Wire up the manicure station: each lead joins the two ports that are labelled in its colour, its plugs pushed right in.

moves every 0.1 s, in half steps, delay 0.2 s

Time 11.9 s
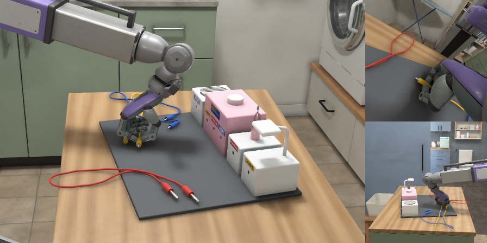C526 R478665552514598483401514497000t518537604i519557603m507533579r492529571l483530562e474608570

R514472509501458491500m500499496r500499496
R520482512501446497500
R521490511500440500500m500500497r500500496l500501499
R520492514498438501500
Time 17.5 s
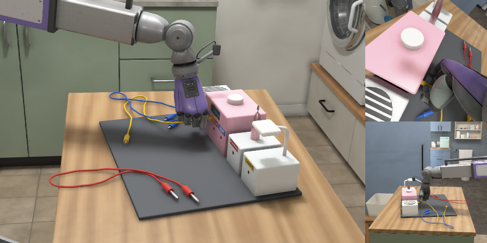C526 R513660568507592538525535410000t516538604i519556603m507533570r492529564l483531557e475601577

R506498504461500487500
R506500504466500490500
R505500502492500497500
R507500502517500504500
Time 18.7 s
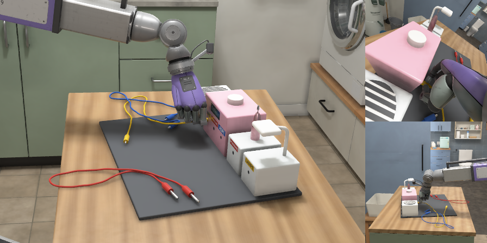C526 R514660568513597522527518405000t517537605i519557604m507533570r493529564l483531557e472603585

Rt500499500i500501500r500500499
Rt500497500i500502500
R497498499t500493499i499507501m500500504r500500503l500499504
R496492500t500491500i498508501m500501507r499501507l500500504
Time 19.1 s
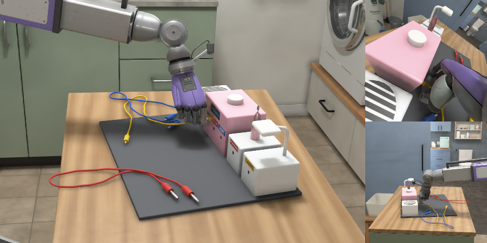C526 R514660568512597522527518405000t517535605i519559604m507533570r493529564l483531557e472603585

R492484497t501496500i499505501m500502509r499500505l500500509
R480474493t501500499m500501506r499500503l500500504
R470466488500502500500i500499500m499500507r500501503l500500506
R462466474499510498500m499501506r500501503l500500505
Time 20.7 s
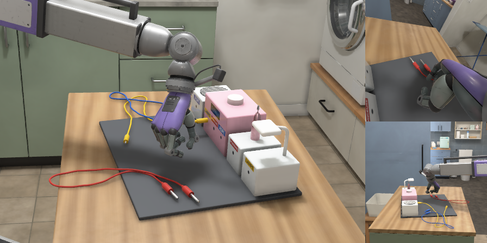C526 R505656516530595496434517427005t517530604i518565605m506536587r492531578l482532571e482601549

R501520435491538505500
R500520461492522507500
R500514483496510506500
R499508496497504503500
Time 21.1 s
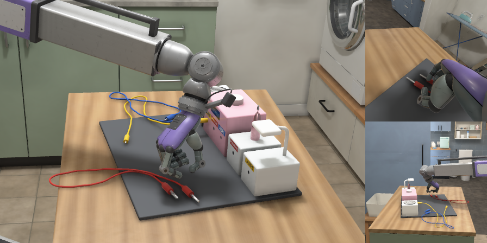C526 R506660502523596482416511447005t517530604i518565605m506536587r492531578l482532571e492606538

hold
hold
hold
hold
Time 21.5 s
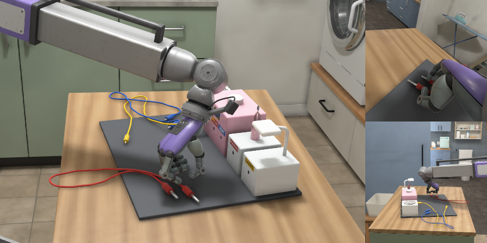C526 R506661501521596481415509449005t517530604i518565605m506536587r492531578l482532571e494608537

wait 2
R500508500
R501518502497500503500
R501528504496502506500
R501530504496502506500
R501524502
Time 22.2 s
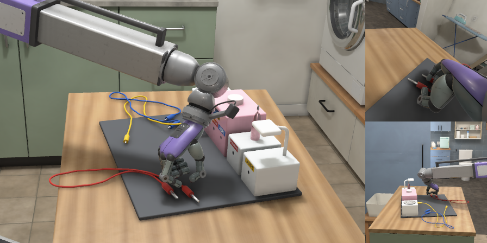C526 R506665502519596479414506449005t517530604i518565605m506536587r492531578l482532571e495612538

R498514501
hold
hold
hold
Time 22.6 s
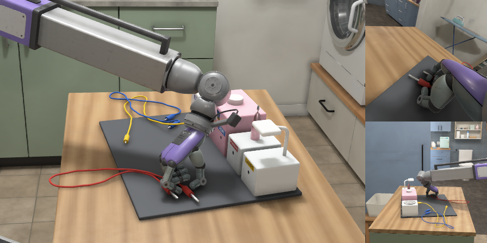C526 R506668502517596478414504449005t517530604i518565605m506536587r492531578l482532571e496615539

R501504502
Rm500501500
hold
Rt500503500i500496499
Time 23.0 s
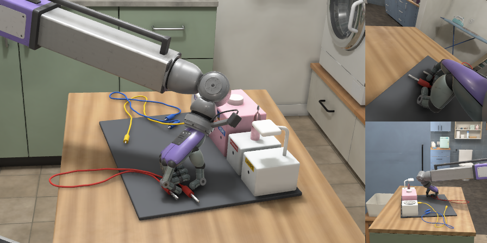C526 R506668502517596478414503449005t517530604i518565605m506536587r492531578l482532571e496615539

R500502500t500505500i501495499
Ri501495499
Ri501495499
Rt500502500i500495499
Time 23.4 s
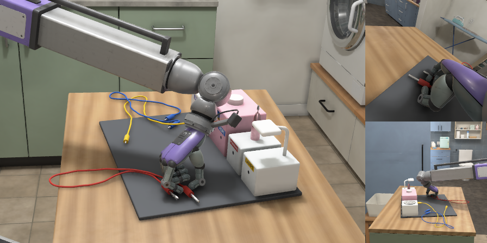C526 R506668502517596478414503449000t517534604i519561604m506537587r492531578l482532571e497615539

Rt500499499i500498499m500499500
Rt501504496i501495497m500498497r500499497l501500498
Rt501509494i502492495m500498496r500499496l502499496
Rt501511494i502491494m500498496r500499496
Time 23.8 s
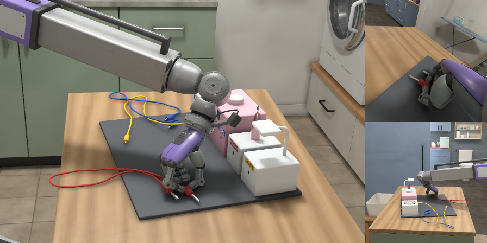C526 R506668502517596478414504449000t518534604i519558603m506536586r492531578l482532570e496615539

R500498500501500497500t501512494i502489494m501498496r500499496l502499496
R500486500505500492500t501512493m501498496r500499496l501499496
R498472501509500486500m500499496r500499496l501499496
R495462508511494483500t500509494i501493496m500499496r500499496l501499496
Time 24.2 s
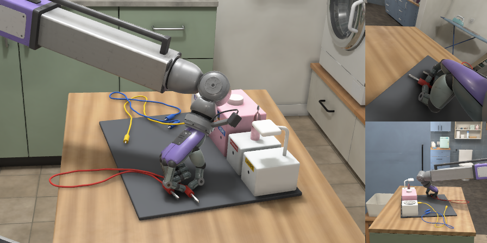C526 R506667502520596480414508450000t518536605i519557603m507533580r492530572l483531564e496614538

R495460521510482481500t500506496i501496498m500499496r500499496l501500496
R496464540509468486500m500499496r500499496
R495474560507454491500i501495498m500499496r500499496l500500498
R493484571505444496500m500500496r500499496l500501498
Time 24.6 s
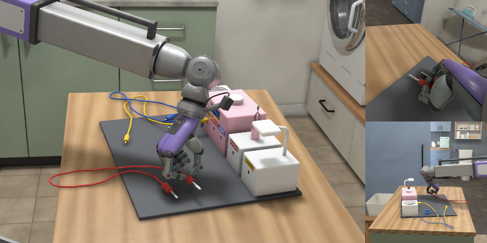C526 R506660507532594490422520441000t518536605i519558603m507532576r492529568l484530560e487605540

R493492576501440497500i501494497
R493496578501440497500m500500497r499500497
R493496578502440499500t501507495i501493496m500501498
R495498577502438499500t501509494i501492496
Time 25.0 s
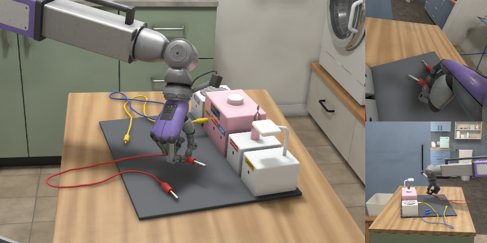C526 R506658523535594505453522414000t518536605i519558604m507532572r492528565l483531557e474602553

R495498577502438499500t501510493i502491495r500501498
R495498575502438499500t501511492i502490494
R495500575504440499500t501512491i502489493
R497502570504446499500
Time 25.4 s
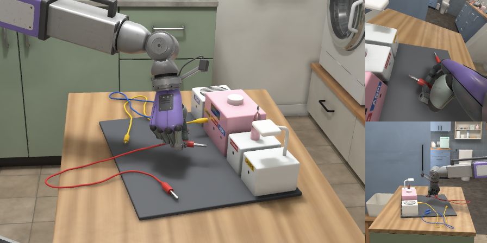C526 R505658541527594522500523403000t518536605i519557604m507533570r492529564l483531557e464602563

R504506561502454499500i502489494
R511508545502466499500
R512506525502482499500
R508504510
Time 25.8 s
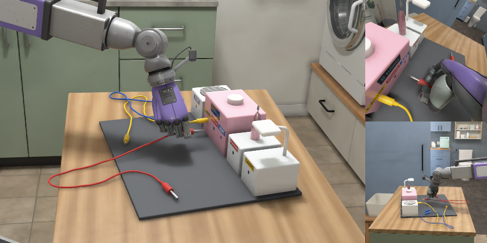C526 R506659553520593530529524407000t518536605i523557604m507533570r492529564l483531557e460602568

R503502503t501509493i498492495m500500499l501500500
Rt501506495i497495497
hold
hold
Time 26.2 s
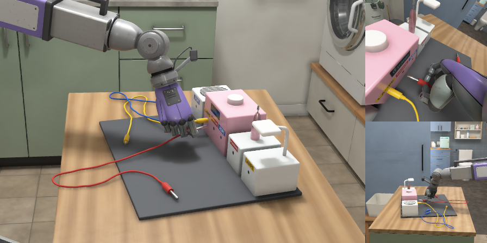C526 R507660554520593531529524408000t518536605i521558604m507533570r492529564l483531556e461603569

hold
hold
hold
R506496500501498502500
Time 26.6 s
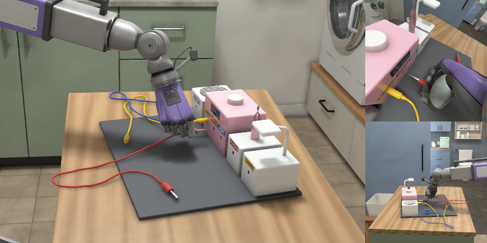C526 R507660554520593531529524408000t518536605i519558604m507533570r492529564l483531556e461603569

R513494501500496504500
R519496504
R519496505
R515498505
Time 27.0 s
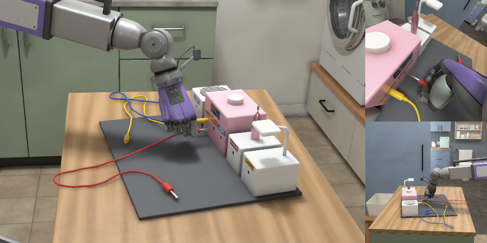C526 R509659554517594531531525408000t518536604i519558604m507533570r492529564l483531556e464602569

R508498503
hold
hold
hold
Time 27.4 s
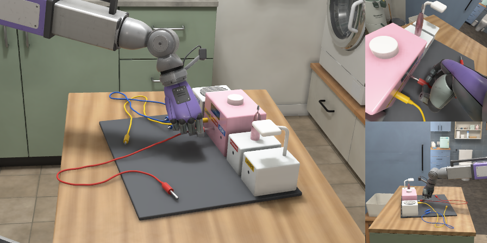C526 R511659555517594531531525408000t518536604i519558604m507533570r492529564l483531556e466602570

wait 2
R504498500t501508494i501493496m500500501l500500501
R517498504t501509494i501492496
R524498506m500499500
R524500508500502500500m500500499
R520500507507502502500t502511492i502489494
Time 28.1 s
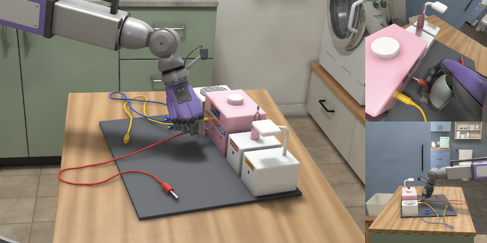C526 R513659556517594531530525408000t518536604i519558604m507533571r492529564l483531557e469602570

R510500503517500506500t502513490i502488492
R506498500527500509500t503515489i503486491
R506500500532500511500t503517488i503485490
R509498501531500509500t503519486i501483488
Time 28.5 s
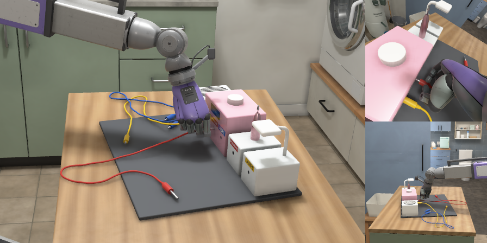C526 R516659556515591538529533410000t517536604i521558604m507532570r492529564l483531557e473601566

R509498501531498509500t504519485
R507498502517498506500
R508498503495500498500
R508498505476500492500
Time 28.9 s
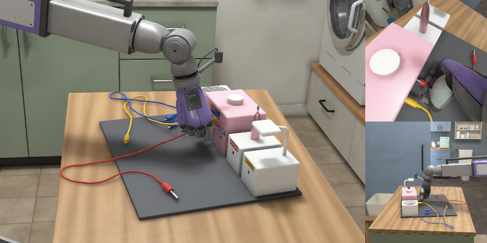C526 R516659557509582557526553419000t516537605i519558604m507533570r492529564l483531557e477601557

R508498505469500491500
R508498505468500489500
R508498505470498488500
R509498507468498489500
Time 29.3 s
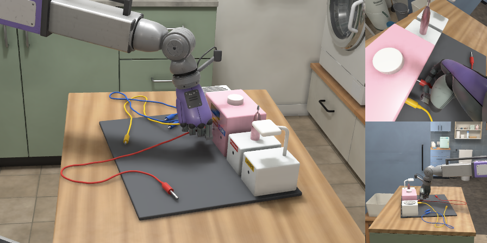C526 R516659557514590540528536411000t516537605i519558604m507533570r492529564l483531557e474601566

R508500505469500491500
Rt506519484
R507500502505500502500
R509500501524500506500
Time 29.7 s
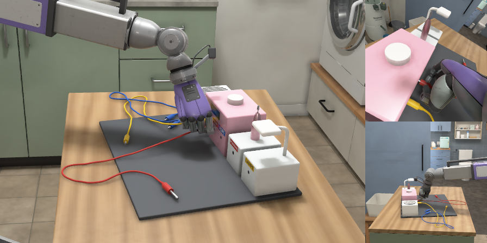C526 R517659557519595523530517406000t516537605i519558604m507533570r492529564l483531557e471604575

R508500499531500509500
R508500499531500509500
R508498499530498510500
R506498500531498509500
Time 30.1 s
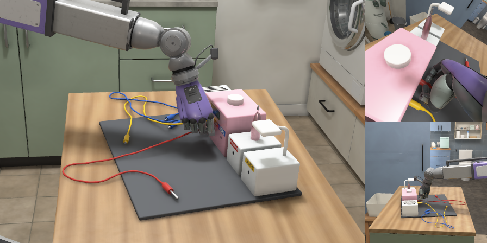C526 R518659557515591538528533410000t518537605i520558604m507533570r492529564l483531557e475602567

R506500500532500511500
R506500500525500510500
R506498500
hold
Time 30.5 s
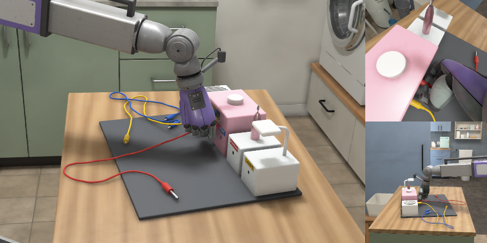C526 R518659558509582557526553419000t518537605i520558604m507533570r492529564l483531557e480601557

hold
hold
R505498502490500495500
R506498504476500492500
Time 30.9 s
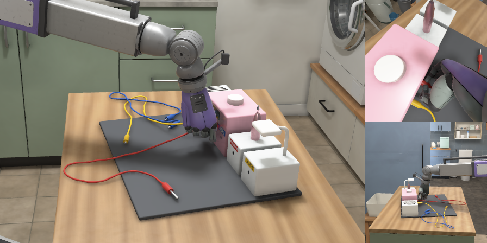C526 R518659558508580559525556421000t518537605i520558604m507533570r492529564l483531557e480601556

R506498504469500491500
R506498504468500489500
R505498502468500489500
R506498504468500489500
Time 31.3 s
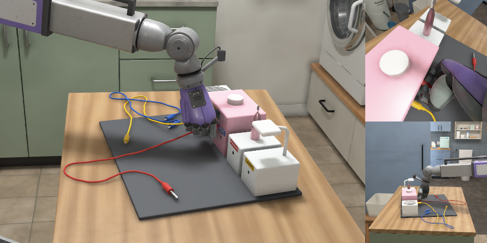C526 R519659558514590541529536411000t518537605i519558604m507533570r492529564l483531557e477601565

R506498504469500491500
R506498504470500490500
R508498503480500493500
R507498502
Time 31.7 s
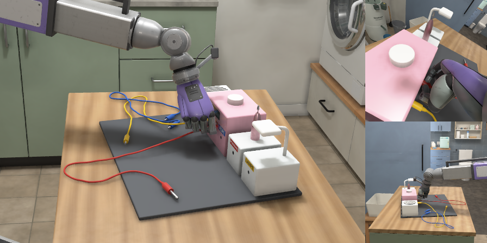C526 R519659557519595523530516406000t518537605i519558604m507533570r492529564l483531557e473604575

hold
hold
R502498499t502511493i501491495
R499498498t501500500i500500501r500499500
Rt500499500i500501500r500500499
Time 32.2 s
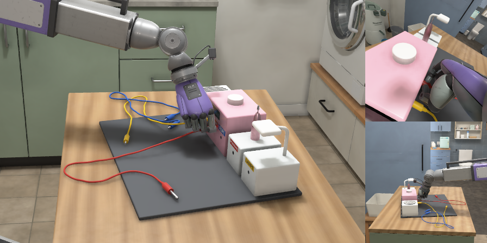C526 R519659557521596519530513406000t518537605i519558604m507533570r492529564l483531557e472605577

Rr500500499
R498500501t500499499i500501500r500501500
Rt500498500i500502501
Rt500494500i500506501m500500501l500500501
R497498499t500494500i499508501m500501508r500500505l499501504
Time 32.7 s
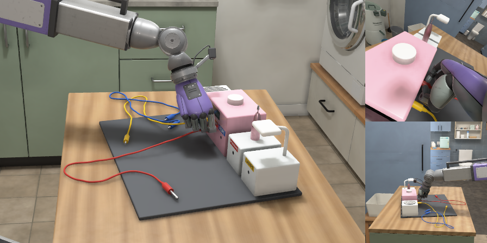C526 R519659557521596519530512406000t518535605i519560605m507533570r492529565l483531557e472604577

R497492497t500496499m500502509r499499506l500500508
R492484497i499502500m500502509r499501509l500501510
R481474495i500499500m499503508r499501505l501500507
R468466489500502500500t500501500i500498499m499502507r500501503l500501505
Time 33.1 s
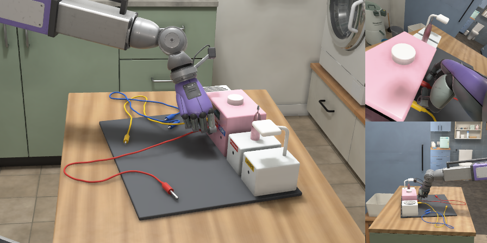C526 R518657557521596519530513406006t518529604i518567606m507534579r492529573l482531565e471603576

R456468476503510501500m500501505r500501503l500501504
R453474462503520501500m500501502l500501502
R457488444504536500500m500501502r500501502l500501502
R465500432506548500500l500500502
